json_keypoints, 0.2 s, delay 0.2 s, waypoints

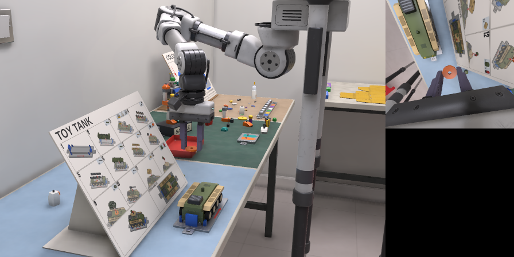R 400 296 135, 0 0 -100, 100 3 0, 33. Base. Camera 5 1373 520, 33 -90 -28, -94 -34 1
{"arm": {"points": [400.2, 296.1, 255.2, 373.9, 294.8, 135.2, 426.5, 296.6, 135.3]}, "base": [0.0, 0.0, 0.000]}

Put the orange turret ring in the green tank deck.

{"arm": {"points": [343.5, 384.0, 223.1, 319.0, 383.2, 103.2, 367.8, 384.9, 103.1]}, "base": [-0.2, -0.5, 0.001]}
